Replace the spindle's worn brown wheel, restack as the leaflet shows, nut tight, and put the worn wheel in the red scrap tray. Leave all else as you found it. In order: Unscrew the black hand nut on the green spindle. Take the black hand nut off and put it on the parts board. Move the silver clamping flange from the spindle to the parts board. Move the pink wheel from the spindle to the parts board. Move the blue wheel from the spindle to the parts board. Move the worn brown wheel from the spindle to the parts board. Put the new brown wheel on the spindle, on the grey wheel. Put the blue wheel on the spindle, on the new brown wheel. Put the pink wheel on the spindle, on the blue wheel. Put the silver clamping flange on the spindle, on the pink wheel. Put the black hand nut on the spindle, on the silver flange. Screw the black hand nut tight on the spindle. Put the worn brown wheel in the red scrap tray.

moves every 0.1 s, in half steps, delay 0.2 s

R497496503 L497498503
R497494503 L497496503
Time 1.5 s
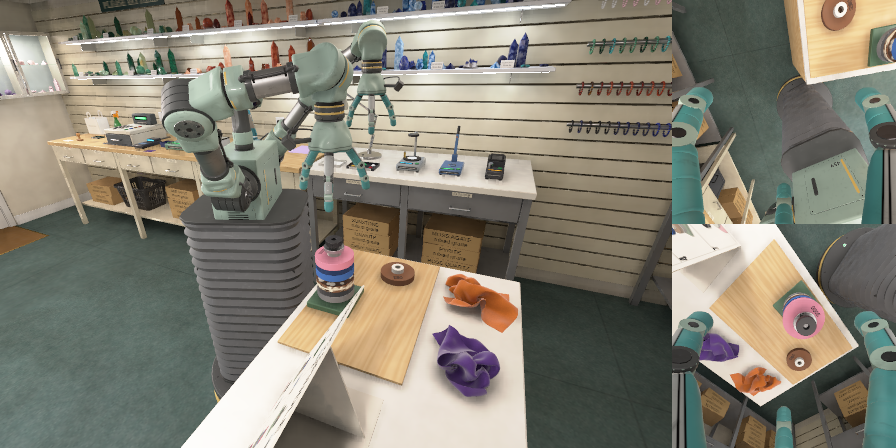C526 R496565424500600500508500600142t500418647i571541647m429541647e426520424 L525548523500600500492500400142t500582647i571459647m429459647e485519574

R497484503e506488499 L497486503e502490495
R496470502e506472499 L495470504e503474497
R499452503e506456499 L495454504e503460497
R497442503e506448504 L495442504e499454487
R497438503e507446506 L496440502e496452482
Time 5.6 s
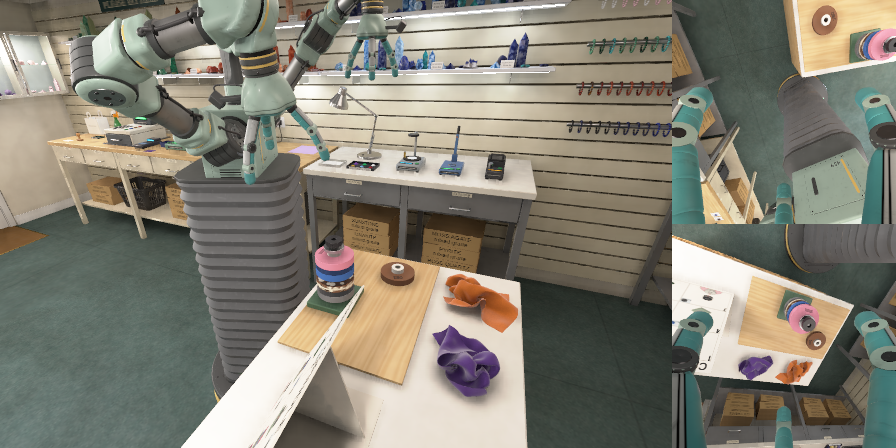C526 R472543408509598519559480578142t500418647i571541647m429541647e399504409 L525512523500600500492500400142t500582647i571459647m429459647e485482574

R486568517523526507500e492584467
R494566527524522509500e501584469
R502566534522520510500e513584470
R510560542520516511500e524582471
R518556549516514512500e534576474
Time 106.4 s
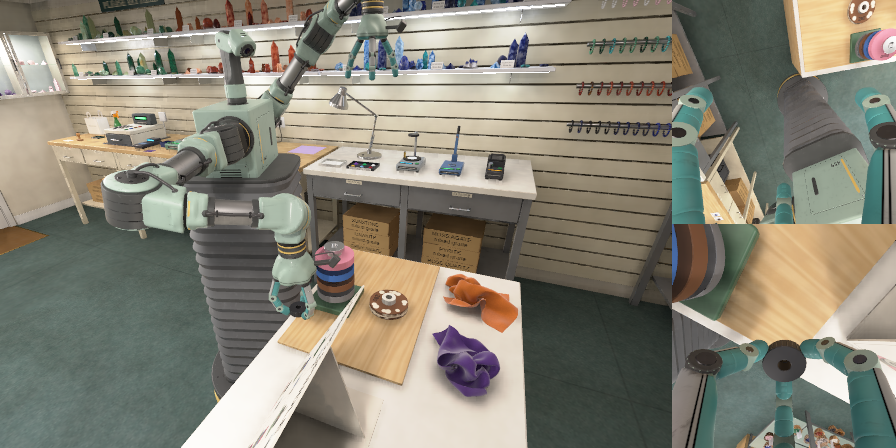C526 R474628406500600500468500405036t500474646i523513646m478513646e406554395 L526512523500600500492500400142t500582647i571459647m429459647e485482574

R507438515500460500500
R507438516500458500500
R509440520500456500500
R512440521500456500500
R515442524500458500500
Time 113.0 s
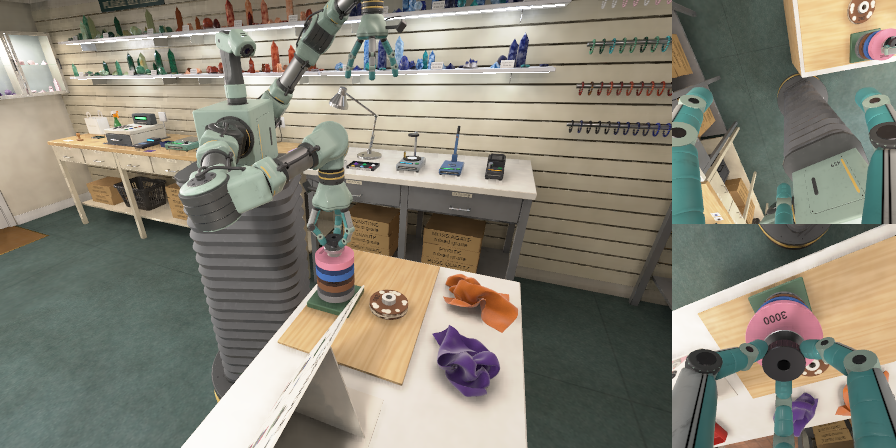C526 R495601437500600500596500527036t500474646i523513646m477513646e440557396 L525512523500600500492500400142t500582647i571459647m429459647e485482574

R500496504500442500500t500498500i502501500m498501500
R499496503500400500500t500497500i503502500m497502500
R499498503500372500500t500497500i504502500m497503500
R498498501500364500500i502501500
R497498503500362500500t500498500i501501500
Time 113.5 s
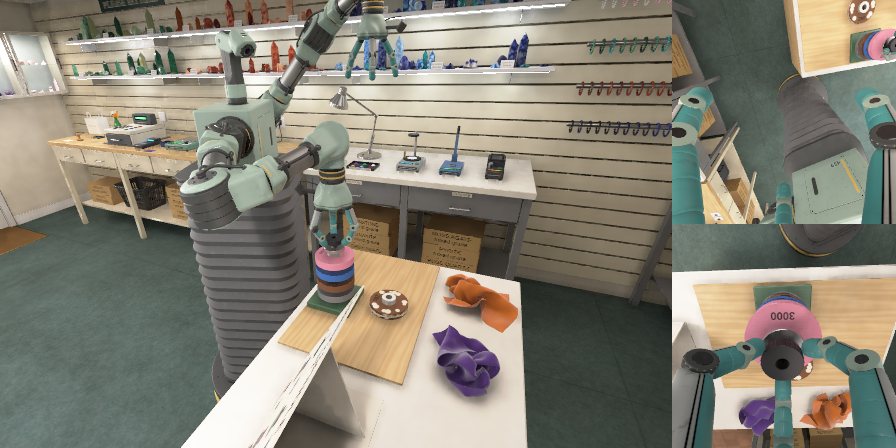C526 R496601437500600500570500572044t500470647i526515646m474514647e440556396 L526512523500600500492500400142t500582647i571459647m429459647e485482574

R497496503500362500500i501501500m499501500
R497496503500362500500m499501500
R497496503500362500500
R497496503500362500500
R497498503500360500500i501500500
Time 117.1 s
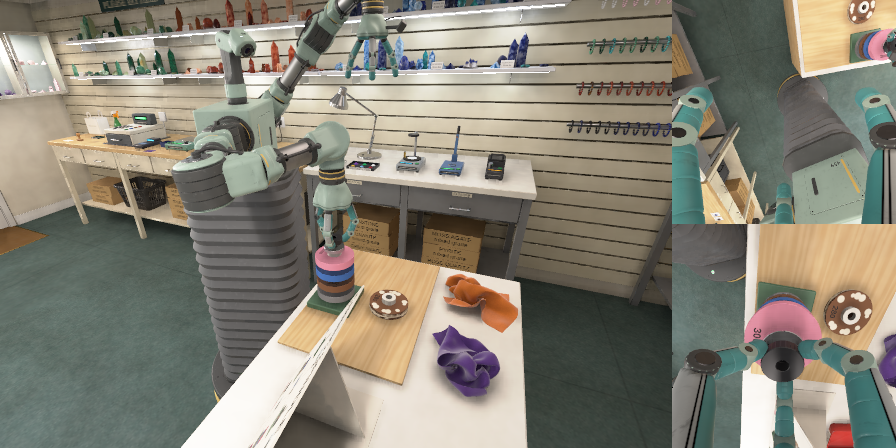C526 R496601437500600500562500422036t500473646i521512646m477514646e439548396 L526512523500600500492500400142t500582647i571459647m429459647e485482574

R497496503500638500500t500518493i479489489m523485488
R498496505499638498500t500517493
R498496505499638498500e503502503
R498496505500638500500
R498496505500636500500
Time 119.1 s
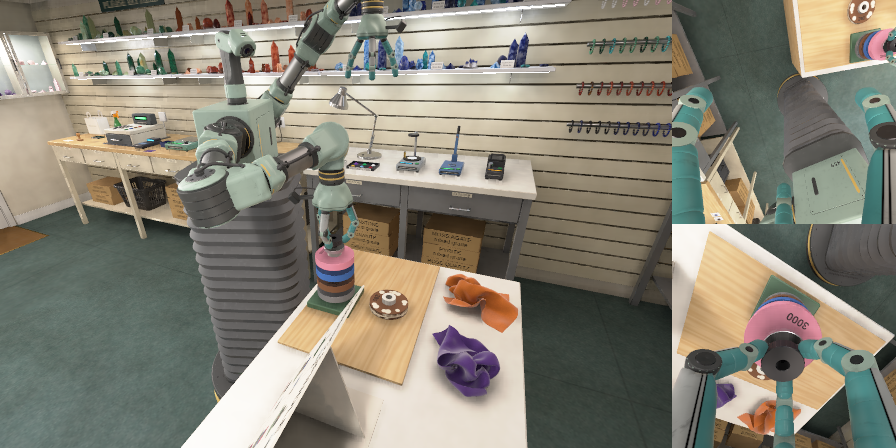C526 R495601437499600501551500586035t500474646i522512646m478513646e440555396 L525512523500600500492500400142t500582647i571459647m429459647e485482574

R501496502500590500500
R501496502500544500500
hold
hold
Ri478491489m522486489
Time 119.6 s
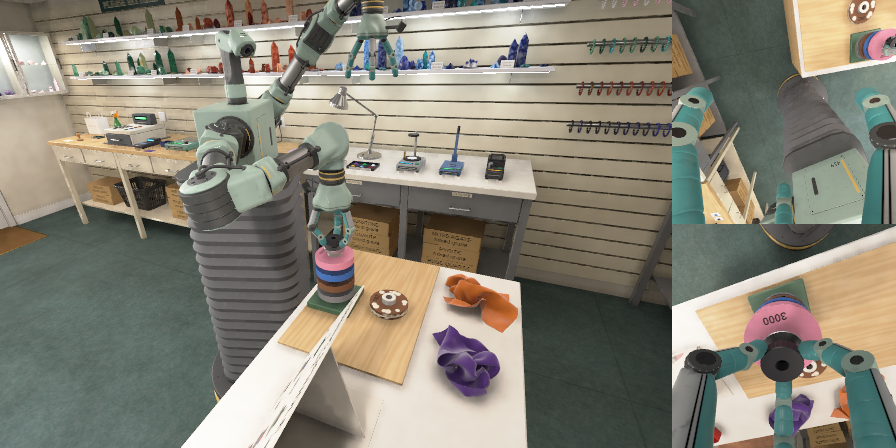C526 R495601437500600500595500530035t500473646i521512646m477513646e440556396 L526512523500600500492500400142t500582647i571459647m429459647e485482574

Rt500513495i483493492m517489492
R498496501500494500500t500505499i494498498m506496498
R498496501500482500500t500499500i501500500m499500500
R498496501500442500500t500498500i502501500m498501500
R501498502500400500500t500497500i503501500m497501500
R499498503500372500500t500496500i503502500m497502500
R499496503500364500500m497502500
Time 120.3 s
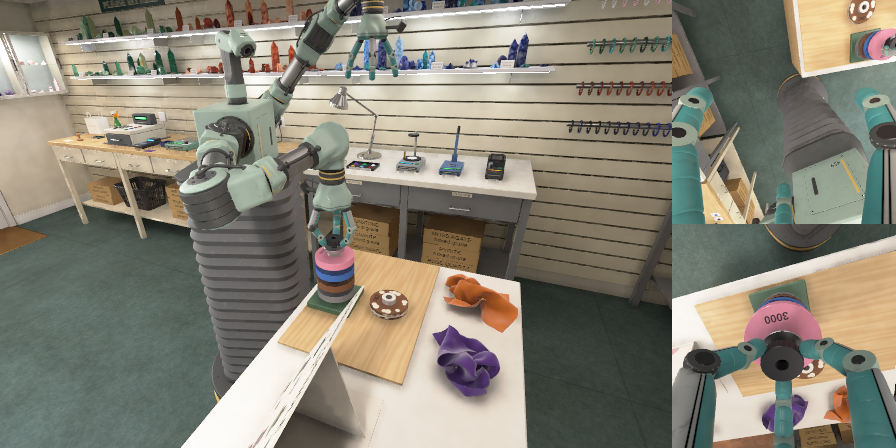C526 R495601437500600500591500542040t500471647i523513646m475514647e440556396 L526512524500600500492500400142t500582647i571459647m429459647e485482574

R497496503500362500500i502501500
R497496503500362500500i502501500
R497496503500362500500i502501500m499501500
R497498503500362500500i502501500
R497498503500362500500
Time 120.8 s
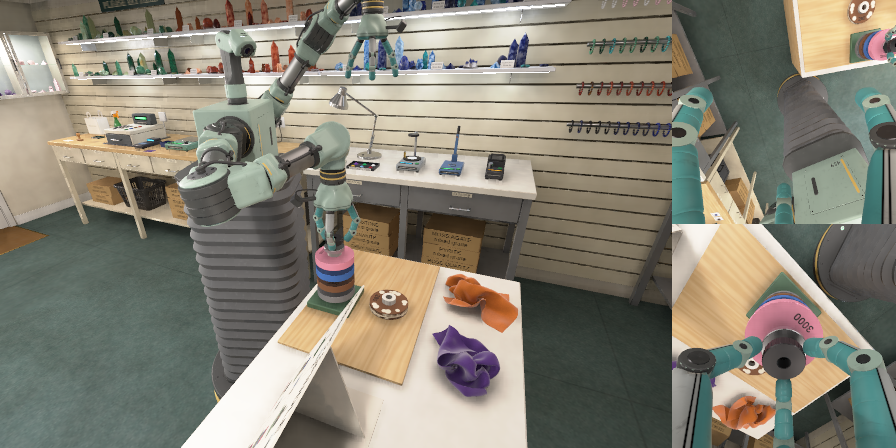C526 R496601437499600500509500600047t500467647i526515646m472516647e440554396 L526512523500600500492500400142t500582647i571459647m429459647e485482574

R496498502500362500500
R496496502502362499500
R498496501502362499500
R497496503500362500500
R497496503499362498500
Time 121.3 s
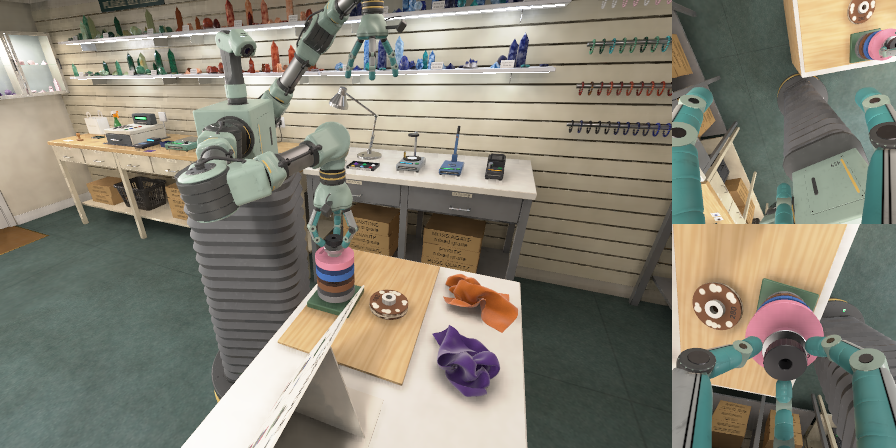C526 R496601437499600500410499544049t500467647i528516646m472516647e440552396 L526512523500600500492500400142t500582647i571459647m429459647e485482574

R497496503499362498500
R499496503500362500500
R499498503500362500500e502488504
R499498503500362500500
R498496501500362500500
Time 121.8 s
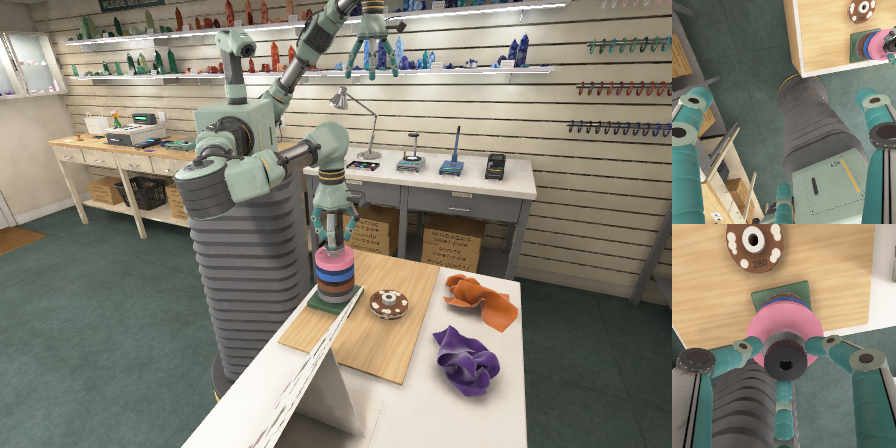C526 R495601437500600500413500450049t500467647i528516646m472516647e439551396 L526512523500600500492500400142t500582647i571459647m429459647e485482574

R496496502500362500500
R497496503500362500500
R497498503500362500500
R499496503500362500500
R499496503500362500500
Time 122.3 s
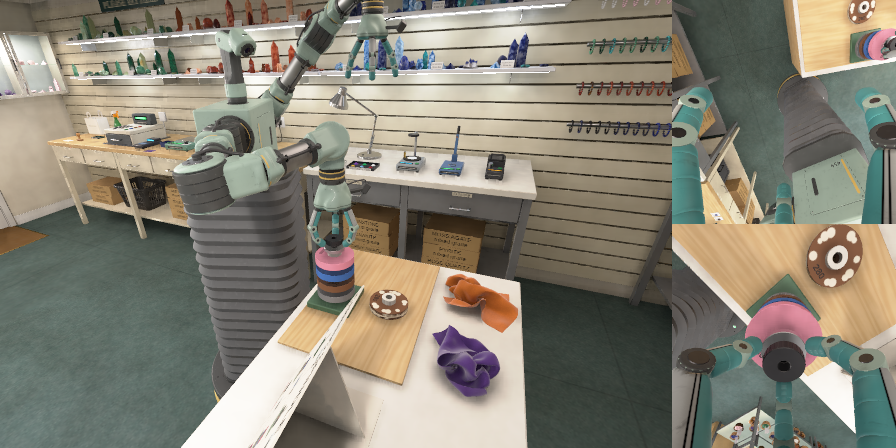C526 R495601437500600500504500400049t500467647i528516646m472516647e439549396 L526512523500600500492500400142t500582647i571459647m429459647e485482574

R499496503500362500500
R497498503500370500500
R497498503500410500500
R496496502500456500500
hold
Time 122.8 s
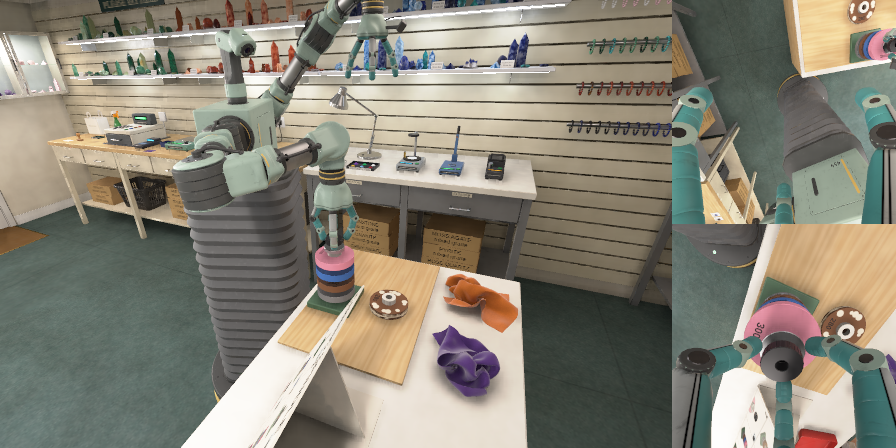C526 R496601437500600500590500457049t500467647i528516646m472516647e439547396 L526512523500600500492500400142t500582647i571459647m429459647e485482574

hold
R499498503
hold
hold
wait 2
R498498505
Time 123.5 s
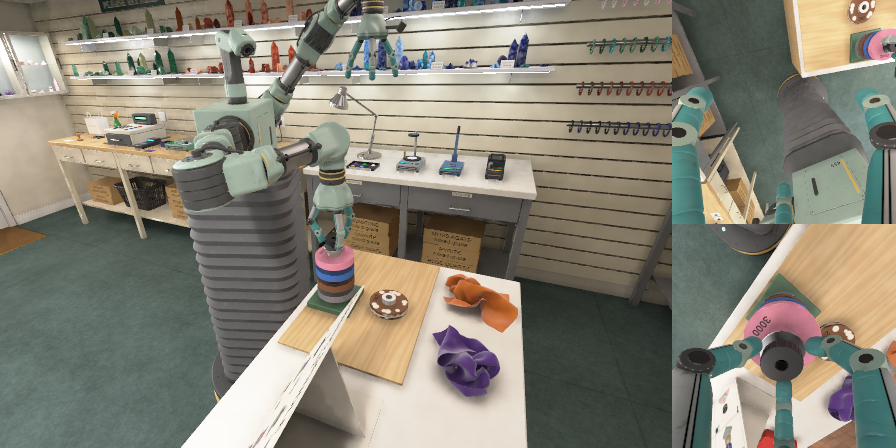C526 R496601437500600500597500475049t500467647i528516646m472516647e439547396 L526512523500600500492500400142t500582647i571459647m429459647e485482574

hold
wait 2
R498496501t500505500i497498500m504498500
R498496501500502500500t500509500i493496500m507496500
R498496501500506500500t500506498i494496498m507496498
R499498503500518500500t500511496i487492495m513492495
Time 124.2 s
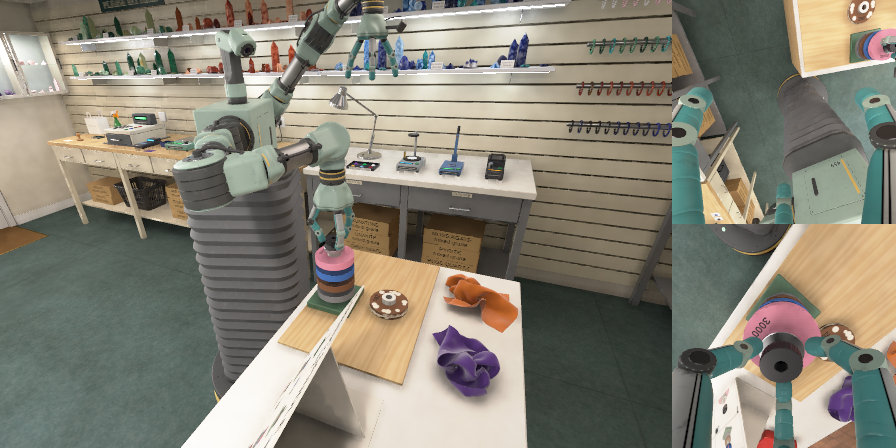C526 R496601437500600500597500475046t500469647i527516646m473516647e439547396 L526512523500600500492500400142t500582647i571459647m429459647e485482574

R499498503500556500500t500516493i482490491m519488490
R499496503499598498500t500517493i482490491m519488490
R497496503499626498500i484491492e501502502
R497496503500636500500
R497496503500638500500m518487490
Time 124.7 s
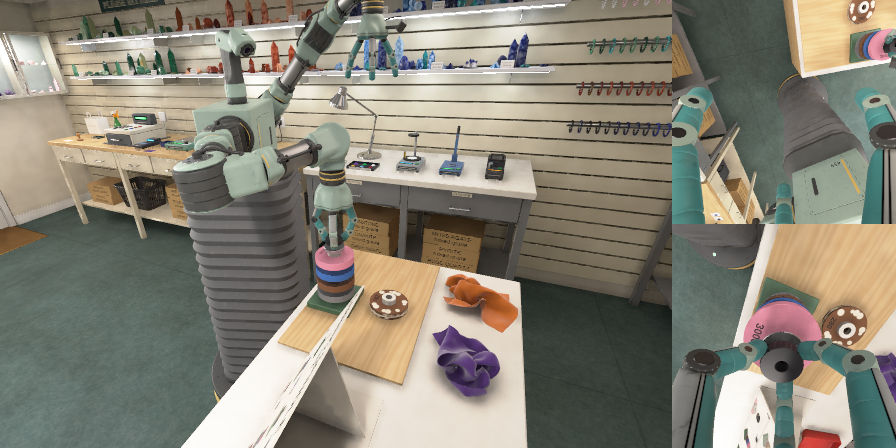C526 R496602437500600500578500438035t500473646i521512645m477514646e439548396 L526512523500600500492500400142t500582647i571459647m429459647e485482574

R498496505500638500500t500515494i484491492
R498496505500638500500
R498496505500638500500
R498496505500638500500
R499496507500638500500
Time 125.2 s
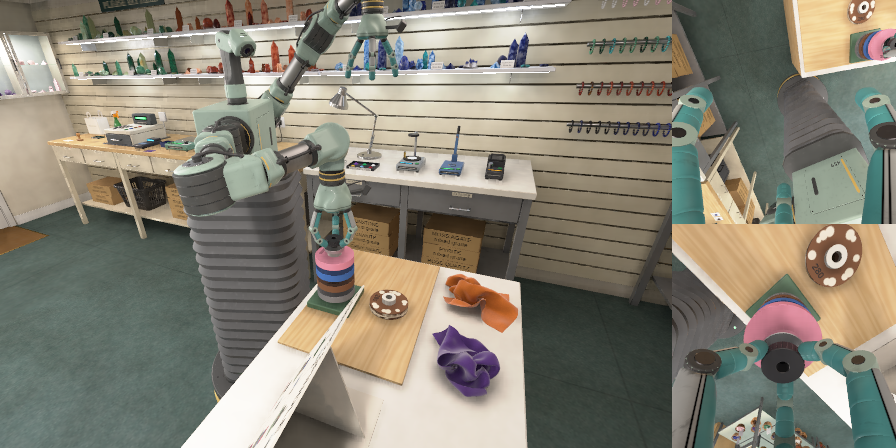C526 R496602437500600500481500402035t500474646i521512645m477515646e439549396 L526512523500600500492500400142t500582647i571459647m429459647e485482574

R499496507500638500500e503504503
R501496506500638500500m517485490
R501496506500638500500
R501496506500638500500
R501496506500636500500
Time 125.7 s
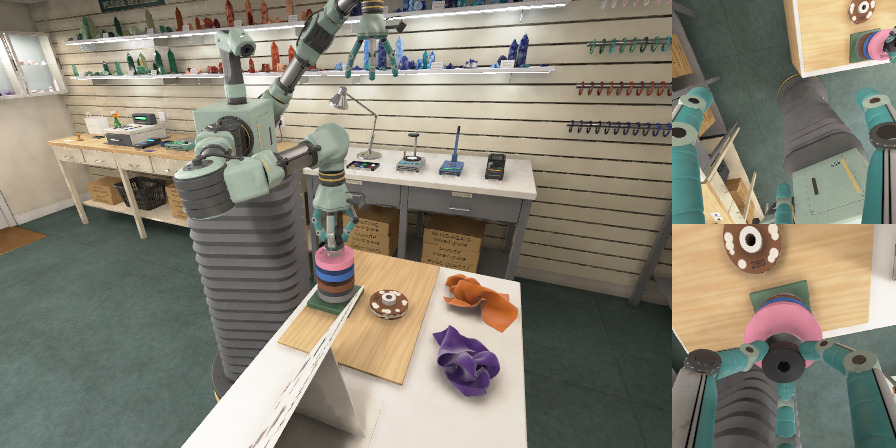C526 R495602437500600500402500482035t500474646i521513645m478515646e439551396 L525512523500600500492500400142t500582647i571459647m429459647e485482574

R501496506500636500500i482490491m516484490
R502496505500638500500
R502496505500638500500
R502496505499638498500
R502496505499638498500m515484491e508504503
